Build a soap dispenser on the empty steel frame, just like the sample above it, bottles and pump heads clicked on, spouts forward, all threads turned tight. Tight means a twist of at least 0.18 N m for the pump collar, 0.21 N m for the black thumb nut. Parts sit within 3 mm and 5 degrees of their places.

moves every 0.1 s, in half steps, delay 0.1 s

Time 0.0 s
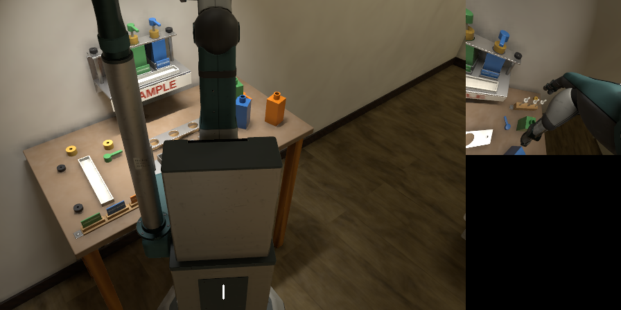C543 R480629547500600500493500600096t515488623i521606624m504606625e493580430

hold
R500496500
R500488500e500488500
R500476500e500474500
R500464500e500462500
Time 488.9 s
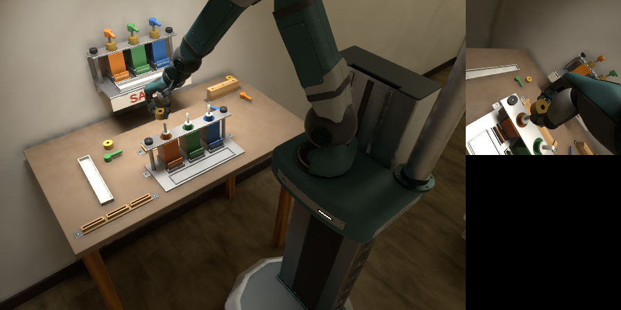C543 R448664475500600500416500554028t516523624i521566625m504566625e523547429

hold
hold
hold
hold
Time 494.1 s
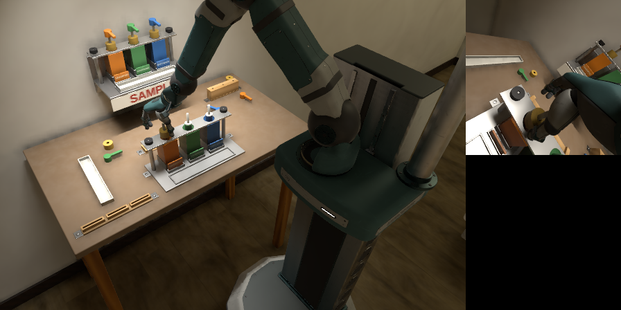C543 R441685478500600500415500552079t507497623i521591626m504590625e510559440

R457500518t507505501
R477500538500504500500t503506501
R498498549500508500500t498507501
R522500543500510500500t493505501
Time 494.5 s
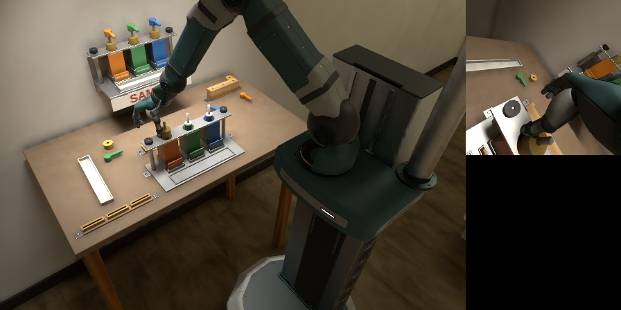C543 R435684482500600500415500553077t526499624i521591626m504591625e507562441

R538500533500510500500t490503501
R546504506t487497499
R541502479t490493499
R524502459502496499500t494492498
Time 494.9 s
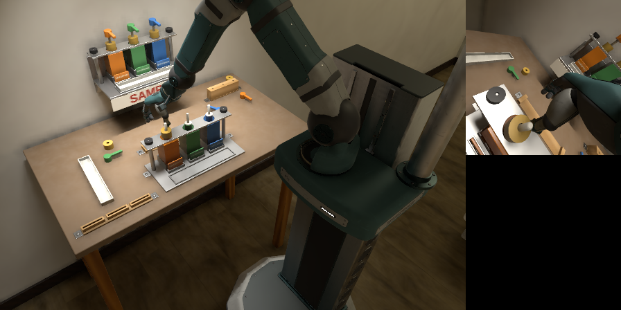C543 R442685487500600500418500558067t513509625i521591626m504591625e510561444

R500502452500492500500t499491499
R478502457500490500500t504493499
R461500468500490500500t508497501
R455500493t510501501
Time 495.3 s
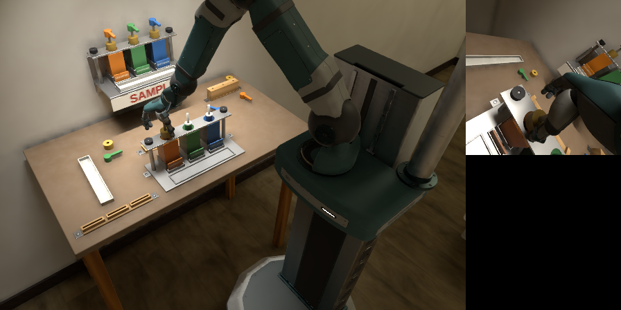C543 R441685478500600500415500552080t507496623i521591626m504591625e510559440

R459500517t508505501
R477500538500504500500t504508501
R498500549501508502500t499508501
R522500545501510502500t493507501
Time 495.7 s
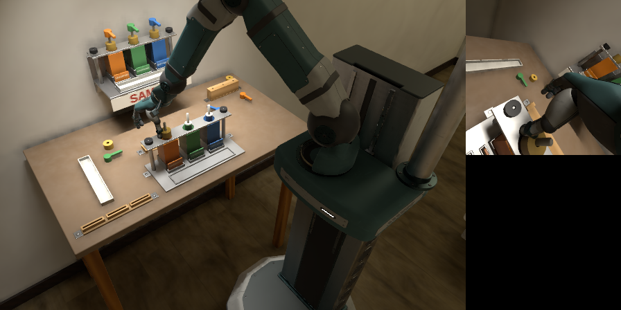C543 R435685482500600500415500553077t526499624i521591626m504591625e507562441

R539502532500508500500t487503500
R548504505t486495499
R541502479t491492499
R524502459500496500500t496490499
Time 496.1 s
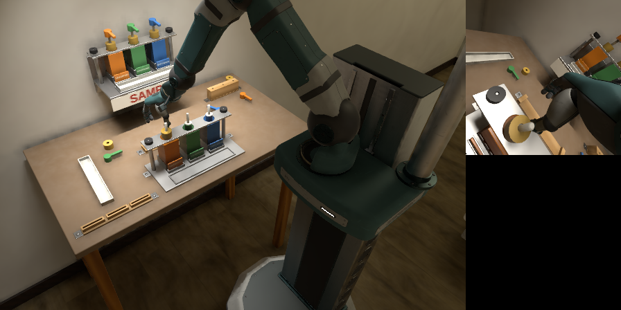C543 R442685487500600500418500558066t513510624i521591626m504591625e510561444

R502502451500492500500t500490499
R478502455500490500500t505492500
R461500468500490500500t508497501
R454500494t509501501
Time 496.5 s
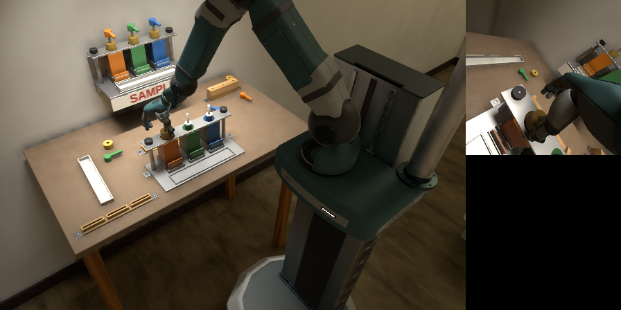C543 R441685478500600500415500552080t508496623i521591626m504591625e510560440

R457500518t507505501
R477500538500504500500t503507501
R498500549500508500500t499507501
R524500544500510500500t493507501
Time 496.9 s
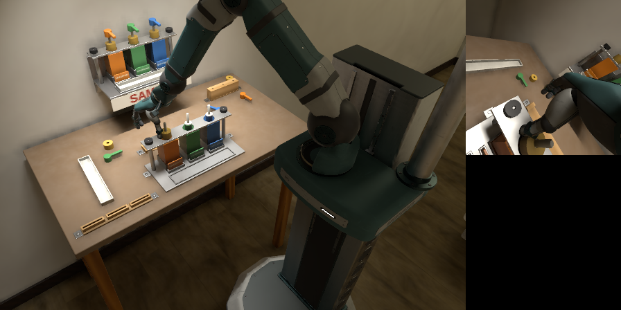C543 R435685482500600500415500553078t526498624i521591626m504591625e507563441

R540500534501510502500t491504501
R549502506t489496500
R544502479t488492499
R527504457501494497500t489486498
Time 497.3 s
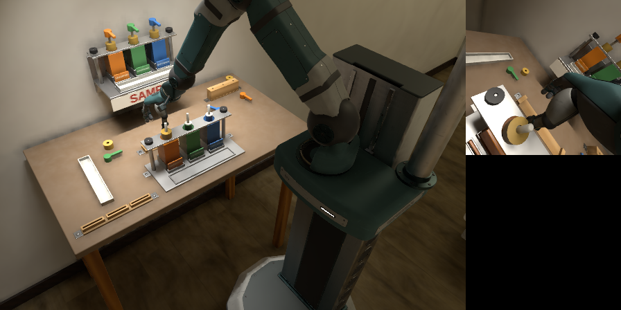C543 R442685488499600500419499558061t517514625i521591626m504591625e510561444

R503502448500490500500t495485498
R478500455500490500500t501489498
R461500468500492500500t505494500
R455500493500494500500t506499500
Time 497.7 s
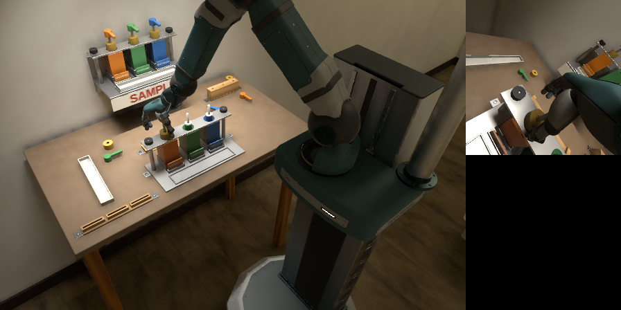C543 R441685478500600500415500552080t507495623i521591626m504591625e510560440

R459500517t507503501
R476500537500504500500t505506501
R494498546500508500500t500508501
R501498535500506500500t493510501
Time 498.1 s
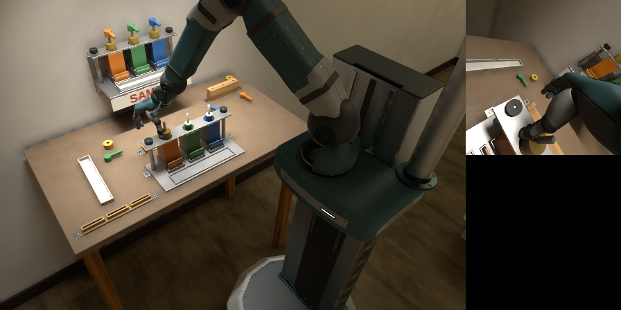C543 R435685482500600500415500553081t524495623i521591626m504591625e507562441

R501500516t491507501
Rt484508501
R502502499t483502500
Rt487499499
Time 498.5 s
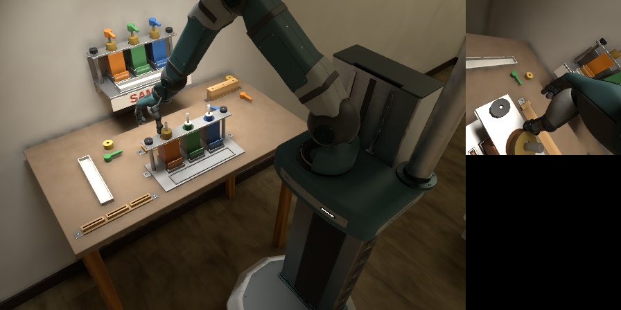C543 R435685486500600500416500555069t519506625i521591626m504591625e507563443

hold
Rt494495499
R516500506500504500500t497494499
R535500518500508500500t500494500
